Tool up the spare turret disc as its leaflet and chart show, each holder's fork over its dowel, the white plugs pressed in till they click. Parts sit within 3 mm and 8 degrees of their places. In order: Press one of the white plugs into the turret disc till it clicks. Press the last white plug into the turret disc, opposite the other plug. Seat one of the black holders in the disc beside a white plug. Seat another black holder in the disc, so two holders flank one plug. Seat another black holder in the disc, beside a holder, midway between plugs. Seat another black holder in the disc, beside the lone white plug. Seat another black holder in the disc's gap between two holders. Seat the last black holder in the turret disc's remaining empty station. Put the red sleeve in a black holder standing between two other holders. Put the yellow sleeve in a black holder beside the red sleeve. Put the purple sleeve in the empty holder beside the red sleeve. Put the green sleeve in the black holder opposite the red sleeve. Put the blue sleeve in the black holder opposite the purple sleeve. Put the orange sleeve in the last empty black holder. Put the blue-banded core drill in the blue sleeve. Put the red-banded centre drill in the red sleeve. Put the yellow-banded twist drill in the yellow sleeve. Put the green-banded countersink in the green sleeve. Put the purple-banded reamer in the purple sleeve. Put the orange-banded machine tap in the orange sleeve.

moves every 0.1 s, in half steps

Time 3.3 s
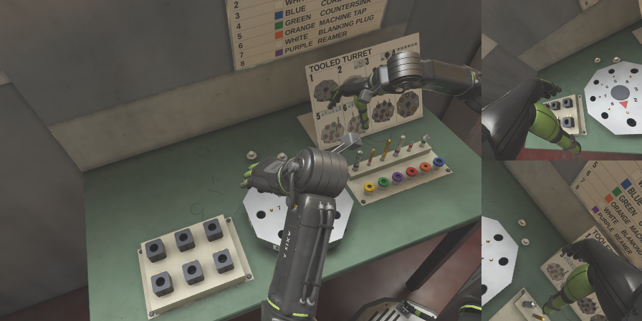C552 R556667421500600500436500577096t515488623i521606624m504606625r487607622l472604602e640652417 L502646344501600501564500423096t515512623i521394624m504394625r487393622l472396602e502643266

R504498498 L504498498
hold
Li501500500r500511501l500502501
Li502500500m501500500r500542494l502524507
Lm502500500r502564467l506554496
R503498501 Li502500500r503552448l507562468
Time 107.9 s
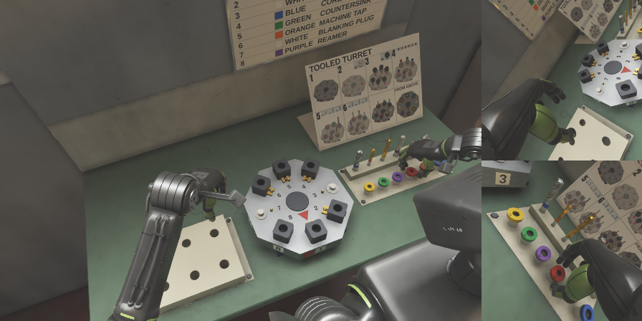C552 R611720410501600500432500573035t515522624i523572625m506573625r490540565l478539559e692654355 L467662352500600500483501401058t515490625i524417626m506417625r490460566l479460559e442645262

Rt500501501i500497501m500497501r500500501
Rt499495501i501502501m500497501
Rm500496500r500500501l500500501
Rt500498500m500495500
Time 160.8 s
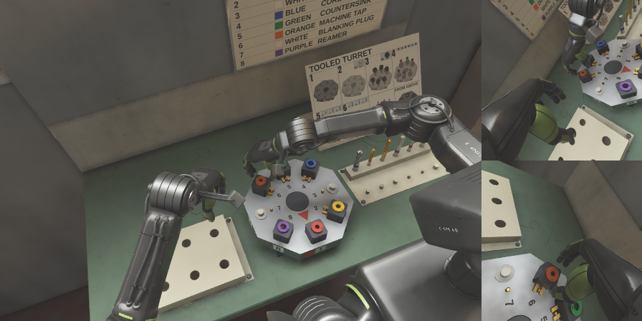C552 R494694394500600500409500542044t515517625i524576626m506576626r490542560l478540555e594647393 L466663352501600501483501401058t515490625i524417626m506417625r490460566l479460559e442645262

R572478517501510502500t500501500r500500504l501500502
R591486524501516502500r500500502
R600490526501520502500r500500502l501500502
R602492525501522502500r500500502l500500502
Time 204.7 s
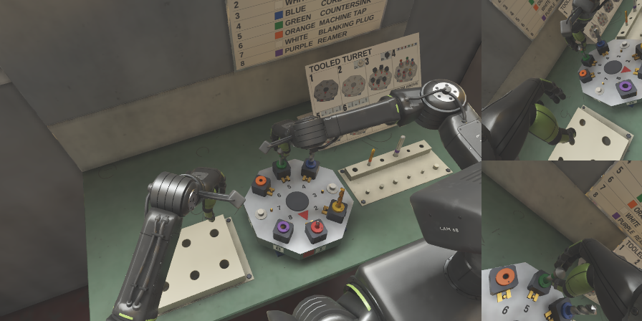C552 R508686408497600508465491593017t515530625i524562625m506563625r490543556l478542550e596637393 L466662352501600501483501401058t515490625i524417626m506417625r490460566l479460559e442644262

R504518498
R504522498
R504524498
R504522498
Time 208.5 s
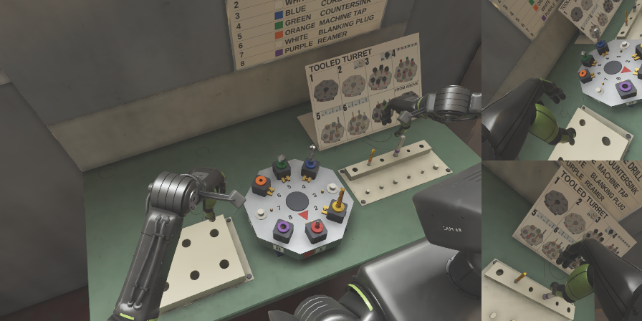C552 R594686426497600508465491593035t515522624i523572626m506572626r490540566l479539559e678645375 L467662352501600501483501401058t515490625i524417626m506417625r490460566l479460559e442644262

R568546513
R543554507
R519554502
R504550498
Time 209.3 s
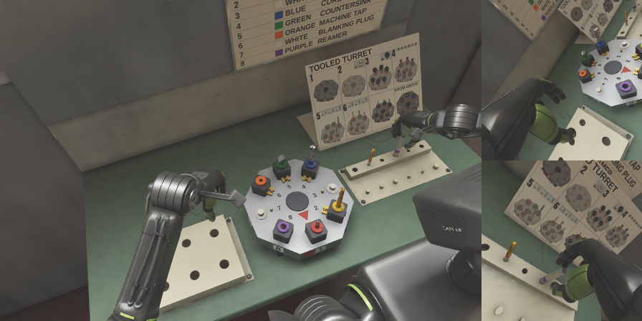C552 R604704428497600508465491593035t515522624i523572626m506572626r490540566l479539559e684651368 L467662352500600500483501401058t515490625i524417626m506417625r490460566l479460559e442644262

hold
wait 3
R499498498
hold
R499498498
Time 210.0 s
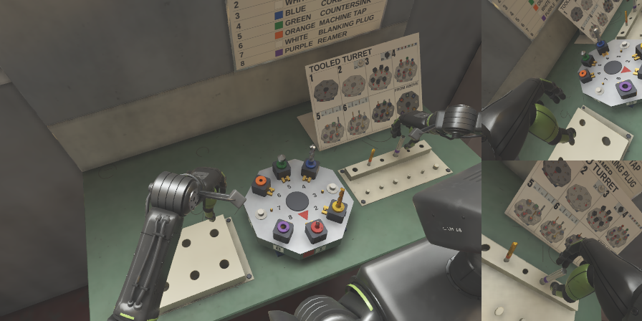C552 R604704428497600508465491593035t515522624i523572626m506572626r490540566l479539559e684651368 L467662352500600501483501401058t515490625i524417626m506417625r490460566l479460559e442644262

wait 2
Rt500504501i500494500m500494500
hold
Rt500505500i500494500m500494500
Rt500506500i500494500m500494500
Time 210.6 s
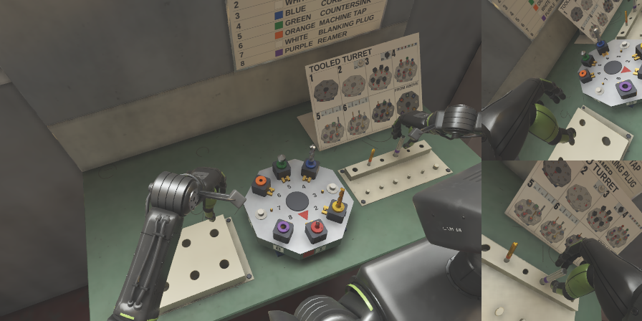C552 R604704428497600508465491593026t515526625i523566626m506567626r490540566l479539559e684651368 L467662352500600501483501401058t515490625i524417626m506417625r490460566l479460559e442644262

Rt500506500i500494500m500494500
Rt500505500i500494500m500494500
Rt500506500i500494500m500494500
Rt500506500i500494500m500494500
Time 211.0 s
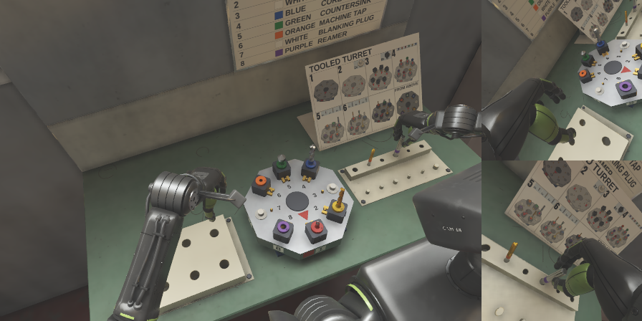C552 R604704428497600508465491593013t515532625i524559626m506560626r490540566l479539559e684651368 L467662352500600501483501401058t515490625i524417626m506417625r490460566l479460559e442644262

Rt500506499i500493499m500494499
Rt500501499i500493499
Rt500506498i499497499m500498499
Rt501511497i499497499m500497498r500500497l500500498
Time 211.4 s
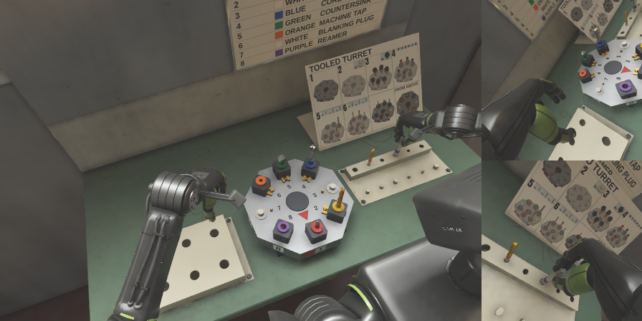C552 R604704428497600508465491593007t515533625i524554626m506556626r490540566l479539559e684651368 L467662352500600501483501401058t515490625i524417626m506417625r490460566l479460559e442644262

Ri499499499
R501488497i499497498m500496498r500500497l501500497
R501474497t501509498i499495498m499495498r500500497l501501497
R500452500
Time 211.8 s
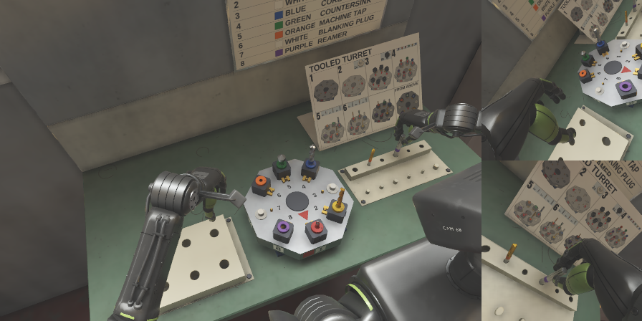C552 R604702428497600508465491593006t515535625i524556626m507557626r490540562l479539556e684650368 L467662352500600500483501401058t515490625i524417626m506417625r490460566l479460559e442644262

R499436498r500500497l500500498e498478501 Le500500500
R489434490r500500497l500500498
R472442478500498500500
R451454461500492500500
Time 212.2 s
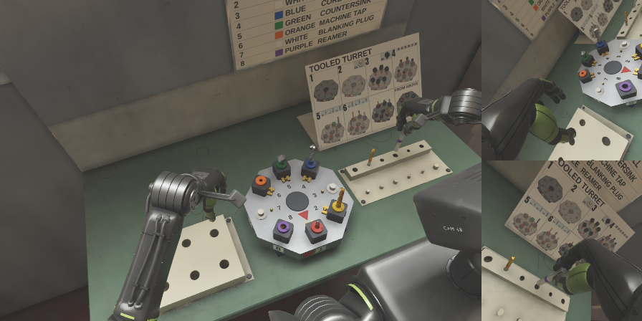C552 R601689426497600508465491593006t515535625i524555626m506556626r490540559l479540554e683646369 L467662352500600501483501401058t515490625i524417626m506417625r490460566l479460559e442644262

R432462448500486500500m500496498r500501499l500501499
R422470442500480500500
R418476439500476500500
R417480435500474500500r500501499l500501499e449476542
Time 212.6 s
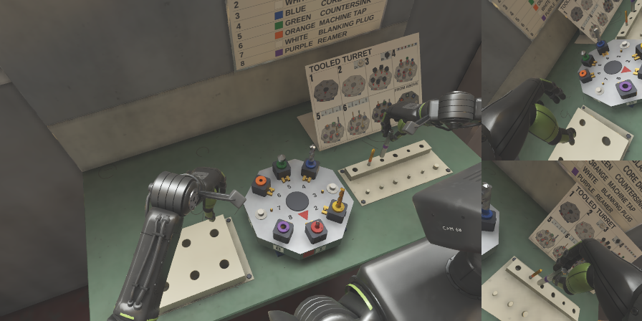C552 R584682414496600508452491587006t515535625i524555626m506556626r490541558l478540553e675643377 L466662352500600500483501401058t515490625i524417626m506417625r490460566l479460559e442644262

R417480435500474500500e442472542
R418480437498474501500e440476541
R418480437498474501500e433476540
R418482437500474500500
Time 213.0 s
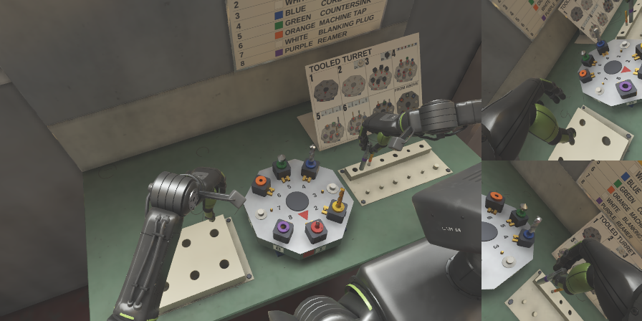C552 R566679400495600507435492576006t515535625i524555626m506556626r490541557l478541552e661637386 L466662352500600500483501401058t515490625i524417626m506417625r490460566l479460559e442644262

R419480436501474502500
R419480436499474503500
R418480439499474503500
R418480439500474500500
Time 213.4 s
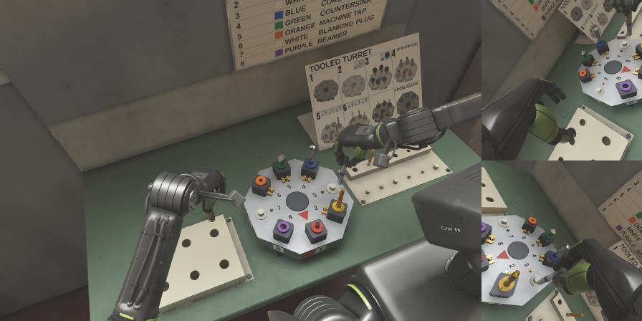C552 R547675386493600506422491562006t515535625i524555626m506556626r490541557l478541552e643633393 L466663352500600500483501401058t515490625i524417626m506417625r490460566l479460559e442644262

R419480436500474500500e411474513
R419480436501472502500e415476507
R420480438501472502500
R420480438498474501500
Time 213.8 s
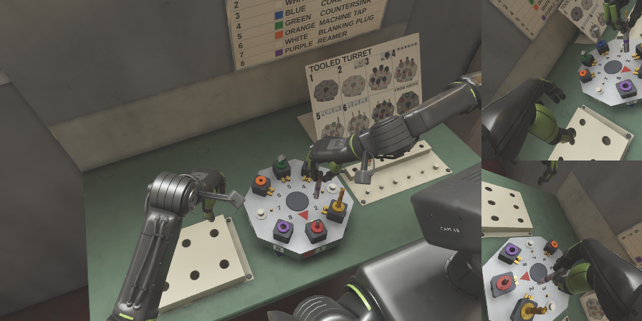C552 R528671372493600505411492544006t515535625i524555626m506556626r490541557l478541552e623628395 L466663352501600500483501401058t515490625i524417626m506417625r490460566l479460559e442645262

R420480438498478501500
R424484441501482502500
R433488445501488502500
R450500459499492503500
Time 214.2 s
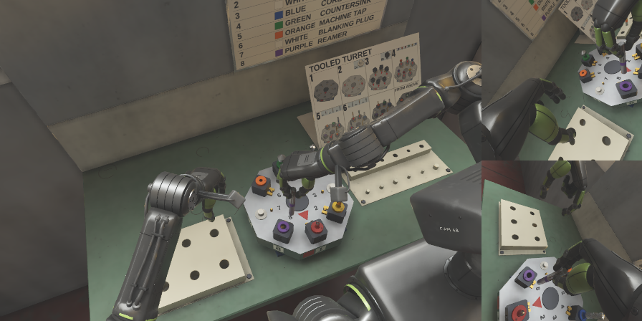C552 R511669359493600503405492531006t515535625i524555626m506556626r490541557l478541552e603625392 L466663352501600500483501401058t515490625i524417626m506417625r490460566l479460559e442644262

R469512472
R487518486
R498516496
R504508498
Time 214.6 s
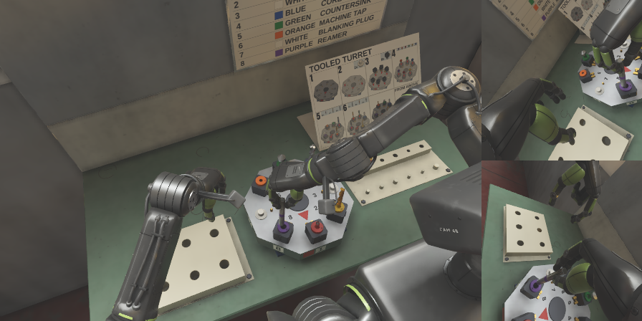C552 R506672355492600502405492530006t515535625i524555626m506556625r490541557l478541552e598627391 L466662352501600501483501401058t515490625i524417626m506417625r490460566l479460559e442644262

R504500498
hold
hold
hold
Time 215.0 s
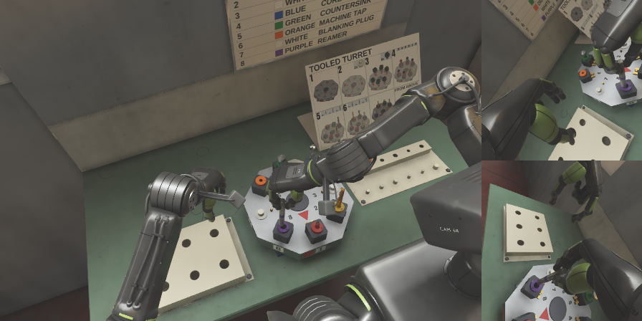C552 R506673355492600502405491530006t515535625i524555626m506556625r490541557l478541552e598627391 L466663352501600501483501401058t515490625i524417626m506417625r490460566l479460559e442644262

hold
R506498499
hold
hold
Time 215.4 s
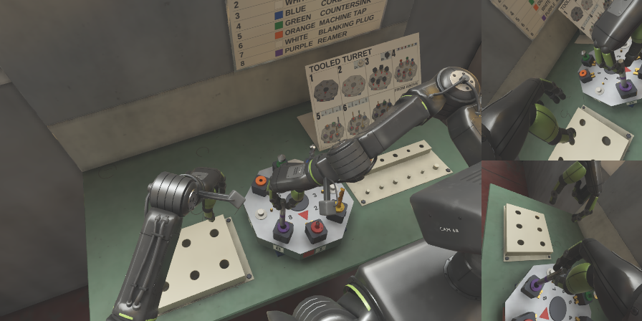C552 R506673355492600502405491530006t515535625i524555626m506556625r490541557l478541552e598627391 L466663352501600501483501401058t515490625i524417626m506417625r490460566l479460559e442644262

hold
R507498497
R509500496
R507506497
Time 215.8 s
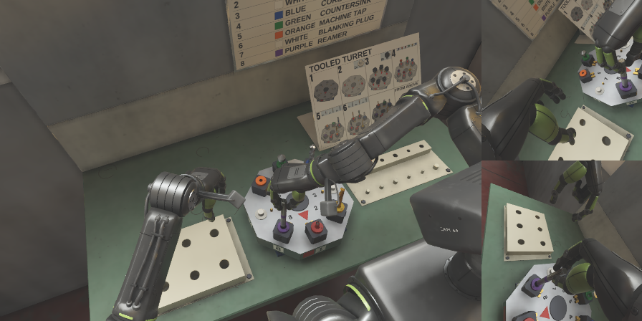C552 R507673355492600502405491530006t515535625i524555626m506556625r490541557l478541552e598627391 L466663352501600501483501401058t515490625i524417626m506417625r490460566l479460559e442644262

R505512497
R504512498t501509497m500497499r500501500
R504512498
R504510498
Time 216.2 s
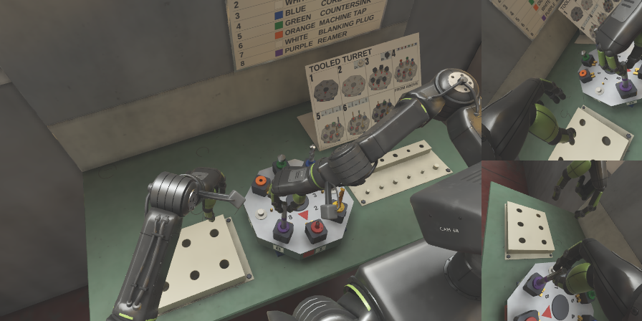C552 R507676355492600502405491530006t515535625i524555626m506556626r490542557l478541552e598629392 L466663352501600501483501401058t515490625i524417626m506417625r490460566l479460559e442644262

R504506498
hold
hold
hold
R502504499
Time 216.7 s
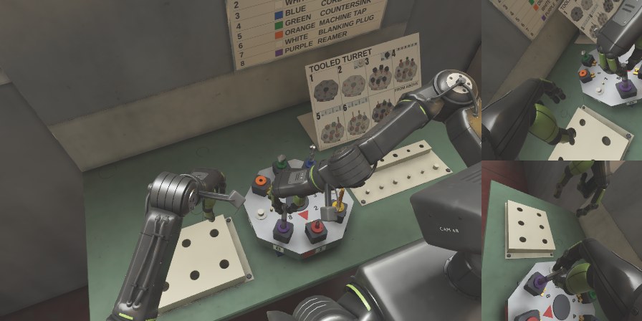C552 R507677355492600502405491530006t515535625i524555626m506556626r490542557l478541552e598629392 L466663352501600501483501401058t515490625i524417626m506417625r490460566l479460559e442644262

R502512499
R502518499
R502522499
R502524499
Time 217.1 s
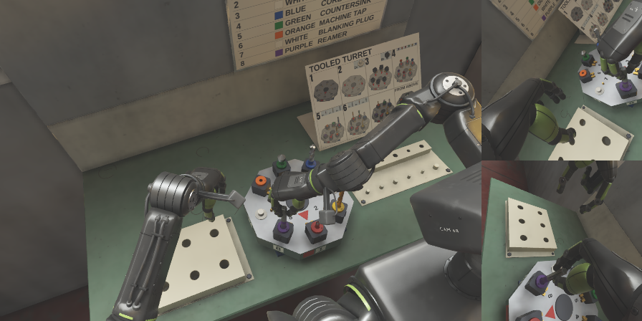C552 R507682355492600502405491530006t515535625i524555626m506556626r490542557l478541552e597632392 L466663352501600501483501401058t515490625i524417626m506417625r490460566l479460559e442644262

R502522499
R504516498
R504508498
R502502499
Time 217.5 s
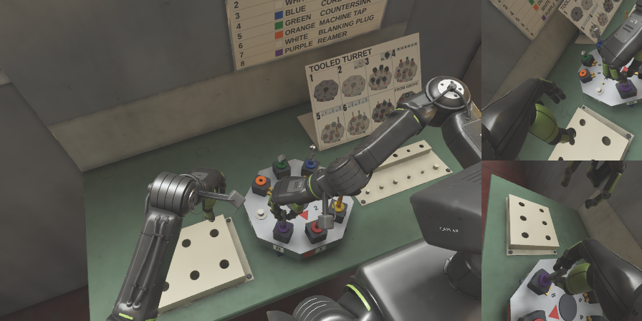C552 R507686355492600502405491530006t515535625i524555626m506556626r490542557l478541552e597634393 L466663352501600501483501401058t515490625i524417626m506417625r490460566l479460559e442644262

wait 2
Rt501507498i499496499m500497499
R504496498t500502500i500499500m500499500
Rt500499500i500501500m500501500
R504496498t500497500i500503500m500503500
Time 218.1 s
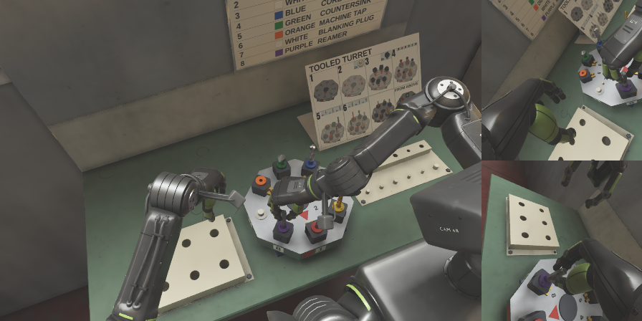C552 R507686355492600502405491530008t515534625i524556626m506557626r490542557l478541552e597634393 L466663352501600501483501401058t515490625i524417626m506417625r490460566l479460559e442644262

Rt500495500i500505500m500505500
R504496498t500490499i501512499m500511499r500498503l500500502
R504486498t500494499i499509499m500508499r500497504l500500503
R502474499r500499506l500499504
